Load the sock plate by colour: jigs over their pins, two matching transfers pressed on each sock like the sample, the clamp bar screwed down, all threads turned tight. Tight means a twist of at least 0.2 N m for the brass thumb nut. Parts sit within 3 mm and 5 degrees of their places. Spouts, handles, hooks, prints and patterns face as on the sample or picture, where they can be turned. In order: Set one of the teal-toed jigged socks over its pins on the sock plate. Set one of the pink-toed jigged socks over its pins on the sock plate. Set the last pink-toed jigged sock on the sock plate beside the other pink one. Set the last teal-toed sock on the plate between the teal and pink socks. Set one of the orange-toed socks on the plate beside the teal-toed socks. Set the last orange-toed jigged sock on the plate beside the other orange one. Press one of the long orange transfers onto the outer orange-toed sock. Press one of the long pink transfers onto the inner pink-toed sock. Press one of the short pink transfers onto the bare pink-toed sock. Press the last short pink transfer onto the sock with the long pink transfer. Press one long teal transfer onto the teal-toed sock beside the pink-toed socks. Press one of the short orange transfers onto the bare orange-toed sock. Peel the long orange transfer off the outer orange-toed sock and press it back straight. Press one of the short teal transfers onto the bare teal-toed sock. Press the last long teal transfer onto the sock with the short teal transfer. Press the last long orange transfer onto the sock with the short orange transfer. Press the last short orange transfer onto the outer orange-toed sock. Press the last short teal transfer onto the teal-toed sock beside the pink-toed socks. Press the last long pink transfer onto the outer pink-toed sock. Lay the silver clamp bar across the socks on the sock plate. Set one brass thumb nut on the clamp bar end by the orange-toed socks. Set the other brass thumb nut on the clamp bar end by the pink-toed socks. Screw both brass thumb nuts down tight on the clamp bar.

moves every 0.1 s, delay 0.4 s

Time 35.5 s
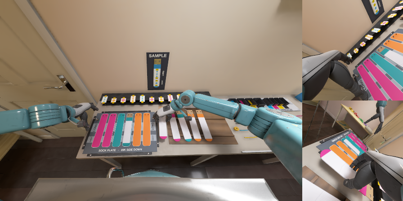C550 R511639326500600500400500500040t515520625i521574626m504574625e590576290 L422616317500600500500500400096t515512623i521394624m504394625e367541252 E500550

R451500499
R460499500
R476499500
R489500500
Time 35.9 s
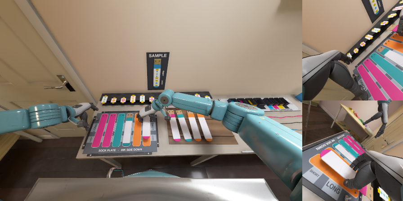C550 R487639326500600500400500498040t515520625i521574626m504574625e570577296 L422616317500600500500500400096t515512623i521394624m504394625e367541251 E500550

hold
hold
R501500500500499500500
hold
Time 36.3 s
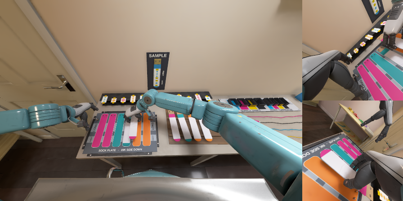C550 R473638326500600500400500498040t515520625i521574626m504574625e559577296 L422616317500600500500500400096t515512623i521394624m504394625e367540251 E500550

hold
hold
B499503500
B498514501
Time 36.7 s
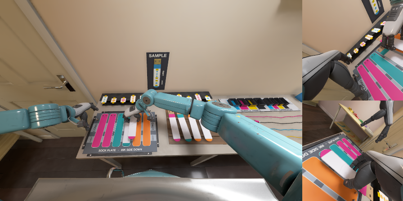C550 R472638326500600500400500497040t515520625i521574626m504574625e558577296 L422616317500600500500500400096t515512623i521394624m504394625e367541251 E500550

B496530503
B495544505
B493552505
R498500500 B493555505
B493553505
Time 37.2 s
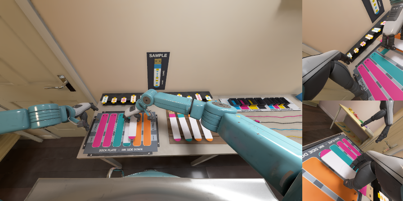C550 R472638326500600500400500497040t515520625i521574626m504574625e557577296 L422615317500600500500500400096t515512623i521394624m504394625e366540251 E500550

B494546505
B495535503
B497521502
hold
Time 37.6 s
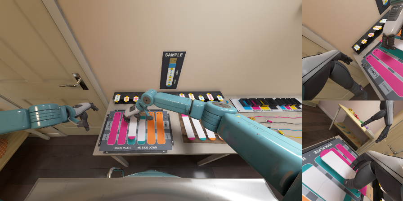C550 R472638326500600500400500497040t515520625i521574626m504574625e555577296 L422616317500600500500500400096t515512623i521394624m504394625e364540251 E500550

hold
hold
hold
hold
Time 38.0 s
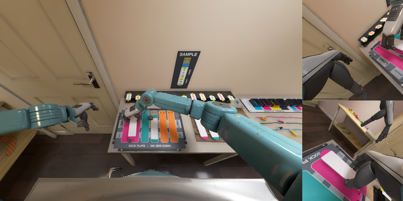C550 R473638326500600500400500497040t515520625i521574626m504574625e559577297 L423616317500600500500500400096t515512623i521394624m504394625e368541252 E500550

hold
hold
R502504501
R503510501
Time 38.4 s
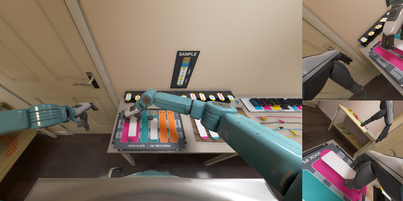C550 R472638326500600500400500497040t515520625i521574626m504574625e558577296 L422616317500600500500500400096t515512623i521394624m504394625e367541251 E500550

R505517501499501500500
R506521502499502500500
R506520502
R504517501
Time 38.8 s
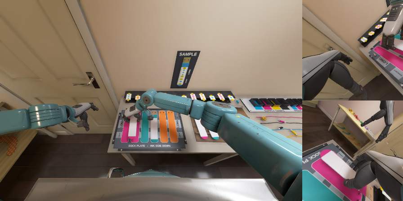C550 R473640326500600500400500497040t515520625i521574626m504574625e558578296 L422616317500600500500500400096t515512623i521394624m504394625e367541251 E500550

R501513501500500500500
R500510500t500509498i499493499
R500506500
R500503500
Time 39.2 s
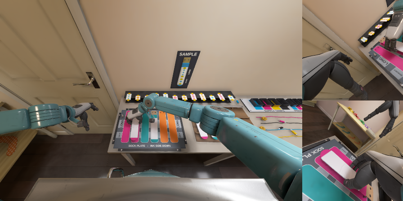C550 R475647326500600499400500499040t515520625i521574626m504574625e558581294 L422616317500600500500500400096t515512623i521394624m504394625e367540251 E500550

R500501500
hold
hold
Rt500505500i500497500m500498500
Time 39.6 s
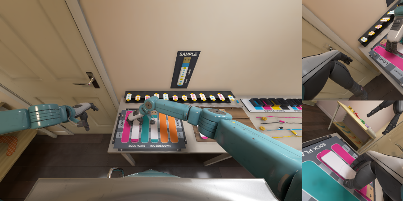C550 R475651327500600499400500499040t515519624i521574626m504574625e556582293 L422616317500600500500500400096t515512623i521394624m504394625e367541251 E500550

Rt501500500i501500500m500499500
Rt500499500i500501500m500501500
Rt500499500i500502500m500502500
Rt500499500i499502500m500503500
Rt500499500m500502500
Ri500501500
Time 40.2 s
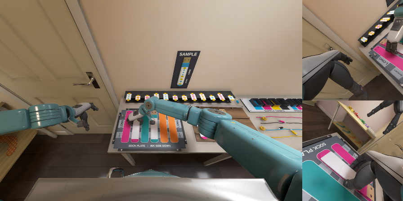C550 R475651327500600499400500499042t515518624i521575626m504575625e556582292 L422616317500600500500500400096t515512623i521394624m504394625e367541251 E500550

hold
hold
hold
R500498500
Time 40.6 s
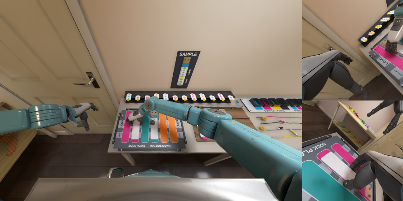C550 R475651327500600499400500499045t515517624i521577626m504577625e556582293 L422616317500600500500500400096t515512623i521394624m504394625e367541251 E500550

R500495500
R502491501t500497500i500503500m500503500
R506486501
R515481501t500497500
R527477501
R540480501e543490503
R550487501e547491498
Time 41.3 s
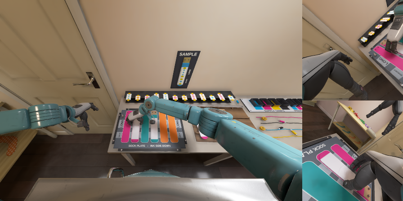C550 R476649327500600499400500499048t515515624i521578626m504579625e559581294 L422616317500600500500500400096t515512623i521394624m504394625e367541251 E500550

R556495501e547494492
R557499501499499500500
R557500501
R558500501
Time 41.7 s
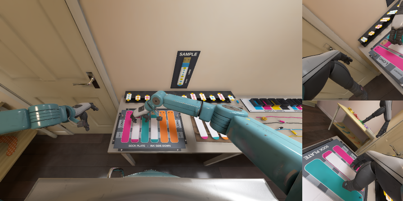C550 R486641327500600500400500499051t515514624i521580626m504580625e570578295 L422616317500600500500500400096t515512623i521394624m504394625e367540251 E500550

R558500502
R558501502
R558501502e532490481
R558500502e529489482
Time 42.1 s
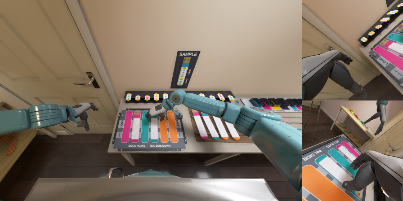C550 R510640328500600499400500498051t515513624i521580626m504580625e590576290 L422616317500600500500500400096t515512623i521394624m504394625e367541251 E500550

R558500501500499499500e525490482
R557500501e522491482
R556500502e519491484
R555502502500500500500e516492486
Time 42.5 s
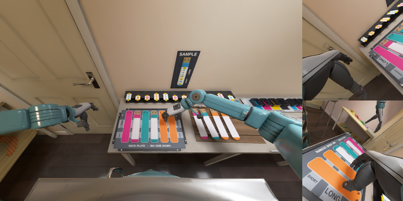C550 R534640328500600499400499498051t515513624i521580626m504580625e605573282 L422616317500600500500500400096t515512623i521394624m504394625e367541251 E500550

R550503502
R541506501
R530507501
R520507500
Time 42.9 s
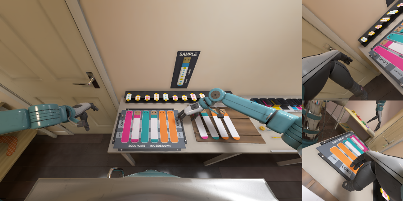C550 R562639329500600499400500497051t515513624i521580626m504580625e616568273 L422616317500600500500500400096t515512623i521394624m504394625e367541251 E500550

R512505500
hold
hold
hold
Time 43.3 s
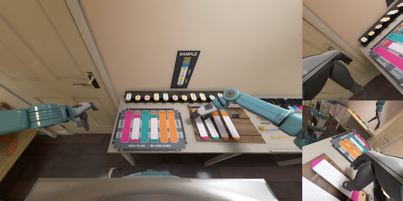C550 R576641329500600499400500497051t515513624i521580626m504580625e618568271 L422615317500600500500500400096t515512623i521394624m504394625e367540251 E500550

R499503501
R498507501501499500500
R498511500
R498513500
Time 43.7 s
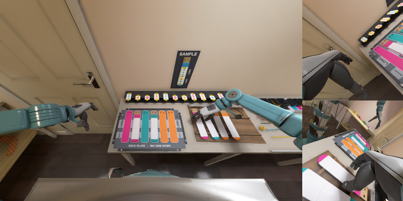C550 R580643329500600499400500497051t515513624i521580626m504580625e618568270 L422615317500600500500500400096t515512623i521394624m504394625e367540251 E500550

R499513500
R500511500
R500507500
hold
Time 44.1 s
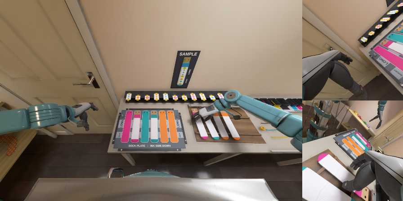C550 R579646330500600500400500496051t515513624i521580626m504580625e616570271 L422615317500600500500500400096t515512623i521394624m504394625e367540251 E500550

hold
R500500500t500504500i500497500m500497500
Rt500509500i500495500m500491500
Rt500506500i500495500m500490500
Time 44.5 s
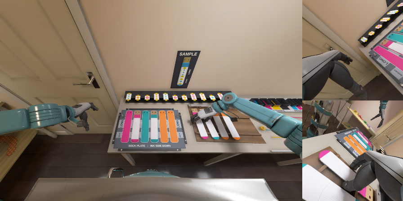C550 R579650330500600500400500496051t515513624i521580626m504580625e615572271 L422615317500600500500500400096t515512623i521394624m504394625e367540251 E500550

Rt500505500i500494500m500495500
Rt500499500i500494500m500501500
Rt500504499i500497499m500498499
Rt500509499i500496499m500497499
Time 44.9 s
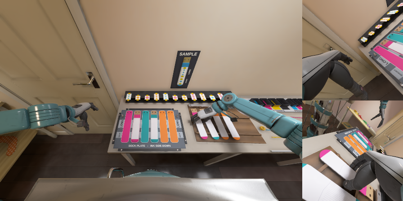C550 R579650330500600500400500496041t515518625i521576626m504574626e615572271 L422615317500600500500500400096t515512623i521394624m504394625e367540251 E500550

Rt501512498i500496499m500496499
Ri500495499
Ri500494499m501496499
hold
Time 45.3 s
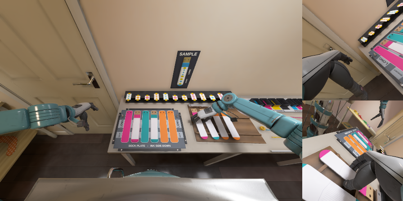C550 R579650330500600500400500496041t515518624i521573626m504574625e615572271 L422615317500600500500500400096t515512623i521394624m504394625e367540251 E500550

Rm500495499
hold
hold
R500496500
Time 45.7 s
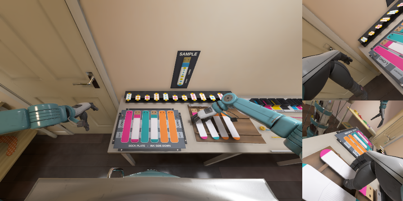C550 R579650330500600500400500496039t515519624i521574626m504574625e615572271 L422615317500600500500500400096t515512623i521394624m504394625e367540251 E500550

R499491500
R496484500
R489478500
R475477500
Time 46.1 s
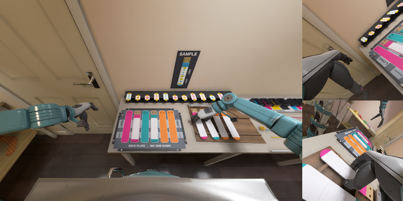C550 R579650330500600500400500496039t516519624i521573626m504574626e615572271 L422615317500600500500500400096t515512623i521394624m504394625e367540251 E500550

R461481499e499493506
R449489498e493498511
R444495499e487504514
R442499499500501501500e482508516
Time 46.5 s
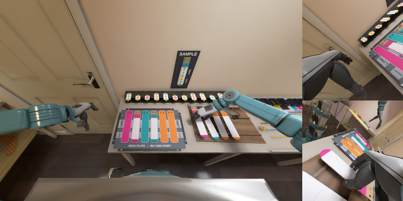C550 R575642330500600500400500497039t516519624i521573626m504574626e617569271 L422615317500600500500500400096t515512623i521394624m504394625e367540251 E500550

R442499499
R442500498500501500500
R442500498
R442500498
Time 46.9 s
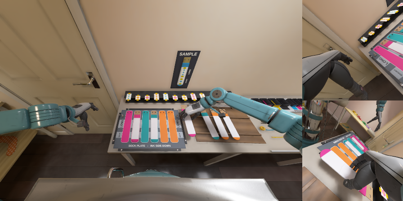C550 R554638329500600500400500497039t516519624i521573626m504574626e614569275 L422616317500600500500500400096t515512623i521394624m504394625e367540251 E500550

R442499499
R442499499e464505520
R443500498e462504519
R443500499500501501500e459504516
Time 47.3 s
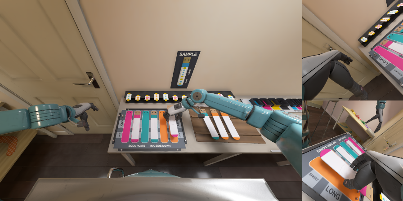C550 R526639328500600500400500498039t516519624i521573626m504574626e601574284 L422616317500600500500500400096t515512623i521394624m504394625e367541251 E500550

R442500499
R442500498
R443500498
R445501499501501500500
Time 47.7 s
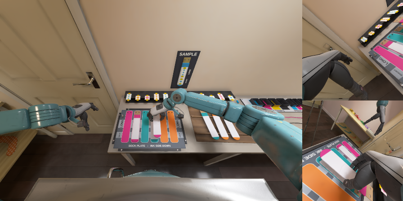C550 R505638328500600500400500498039t516519624i521573626m504574626e589575291 L422616317500600500500500400096t515512623i521394624m504394625e367540251 E500550

R448503499
R457507499
R467512499
R477516499
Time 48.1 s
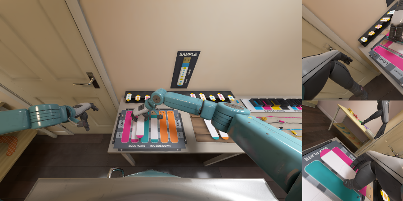C550 R481639327500600499400500499039t516519624i521573626m504574626e568577295 L422616317500600500500500400096t515512623i521394624m504394625e367541252 E500550

R484516499
R490511500
R495505500
hold
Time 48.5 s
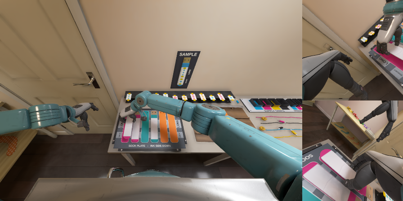C550 R463643327500600500400500499039t516519624i521573626m504574626e546579294 L422616317500600500500500400096t515512623i521394624m504394625e367541252 E500550

hold
R500500500
hold
hold
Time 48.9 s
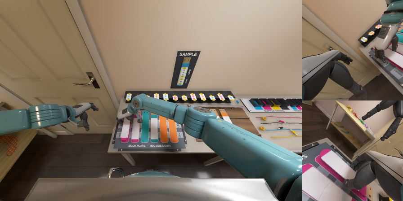C550 R460646326500600500400500499039t516519624i521573626m504574626e542579292 L422616317500600500500500400096t515512623i521394624m504394625e367541252 E500550

R500501500
R500503500
R499505500
R499507500
R499509500500499500500
R500509501
R500507501
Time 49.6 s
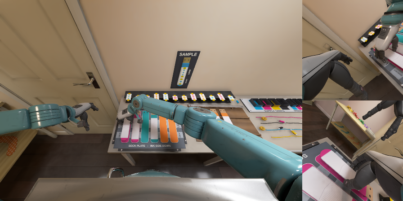C550 R460647327500600500400500499039t516519624i521573626m504574626e542579292 L422616317500600500500500400096t515512623i521394624m504394625e367541252 E500550

R500505500
hold
hold
hold
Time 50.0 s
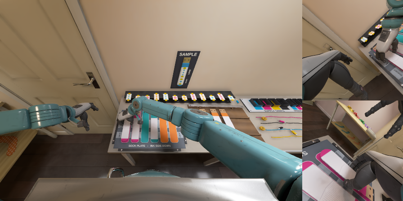C550 R460651327500600500400500499039t516519624i521573626m504574626e539580290 L422616317500600500500500400096t515512623i521394624m504394625e367541252 E500550

Rt500505499i500497499m500498499
Rt499500500i500499500m500499500
Rt500499500i500501500m500501500
Rt500499500i500502500m500502500
Rt500498500i500503500m500503500
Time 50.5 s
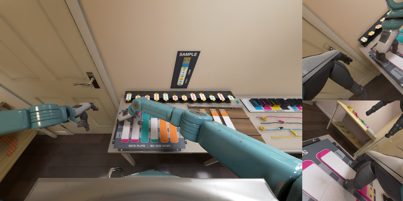C550 R460652327500600500400500499040t516518624i521573625m504574625e538581290 L422616317500600500500500400096t515512623i521394624m504394625e367541252 E500550

hold
Rt500499500i500502500m500502500
R500499500
R500497500t500501500
R500495500
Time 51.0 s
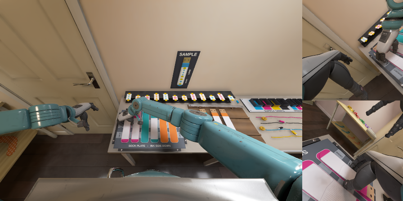C550 R460652327500600500400500499044t515517624i521576625m504576625e538581290 L422616317500600500500500400096t515512623i521394624m504394625e367541252 E500550

R502491500t500497500i500503500m501503500
R506486500t500497500e515495509
R515481500e527494512
R527477501m500501500e540494513
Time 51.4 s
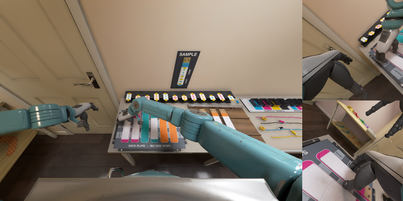C550 R460651327500600500400500499046t515516624i521577625m504577626e538580290 L422616317500600500500500400096t515512623i521394624m504394625e367541252 E500550

R540480501e549496510
R550488500499499500500e553498505
R555494501
R557498501499498500500
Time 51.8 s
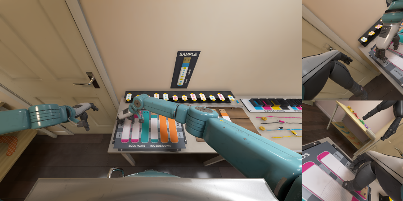C550 R463646327500600500400500499051t515514624i521580625m504580626e545579293 L422616317500600500500500400096t515512623i521394624m504394625e367541252 E500550

R558500501
R558501501
R558501500500499500500
R558500501e542492485
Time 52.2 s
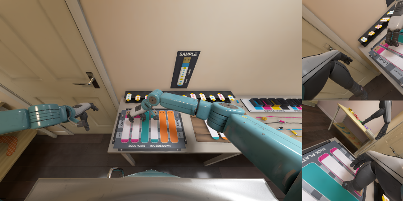C550 R485639327500600500400500498052t515513624i521580625m504580626e573577295 L422616317500600500500500400096t515512623i521394624m504394625e367540251 E500550

R558500501500499499500
R558500501499499499500
R557501501499498500500
R557501501
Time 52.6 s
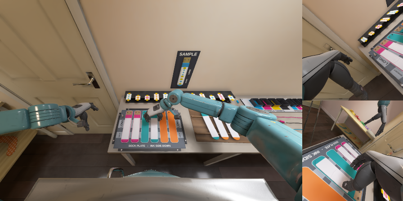C550 R507639327499600500400499496052t515513624i521580625m504580626e587577290 L422616317500600500500500400096t515512623i521394624m504394625e367540251 E500550

R558500501
R558500501500499499500e524489483
R558500501e521488485
R558500502e517491487
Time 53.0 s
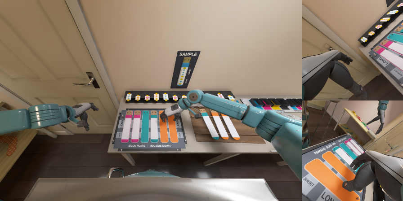C550 R534640328499600500400499494052t515513624i521580625m504580626e606573281 L422616317500600500500500400096t515512623i521394624m504394625e367541251 E500550

R554500501500499500500e514493488
R549501500
R536500501
R520500501499499499500
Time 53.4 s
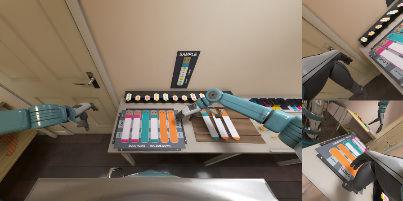C550 R556640328500600500400500493052t515513624i521580625m504580626e613570275 L422616317500600500500500400096t515512623i521394624m504394625e367541251 E500550

R508500500
R502500500
hold
hold
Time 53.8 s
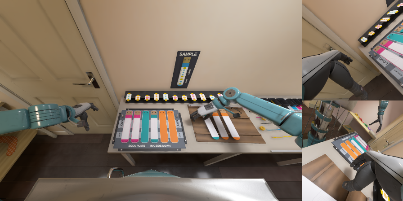C550 R577639329500600500400500492052t515513624i521580625m504580626e618567271 L422616317500600500500500400096t515512623i521394624m504394625e367540251 E500550

B500498500
B500490500
B500476500
B501463500
B501460500
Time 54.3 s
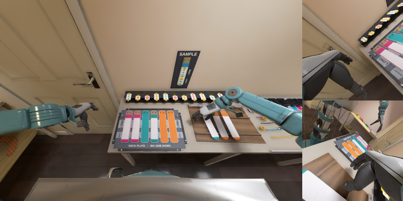C550 R578639329500600500400500491052t515513624i521580625m504580626e618567271 L422616317500600500500500400096t515512623i521394624m504394625e367540251 E500550

B500469500
B500485500
hold
hold
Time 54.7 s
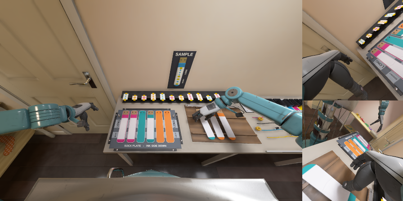C550 R578639329500600500400500491052t515513624i521580625m504580626e620567271 L422616317500600500500500400096t515512623i521394624m504394625e369540252 E500550

hold
hold
hold
hold
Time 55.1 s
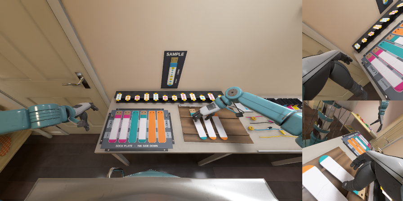C550 R578639329500600500400500491052t515513624i521580625m504580626e618567271 L422616317500600500500500400096t515512623i521394624m504394625e367540251 E500550

R499504500
R499509500
R499514500
R498516500501501500500
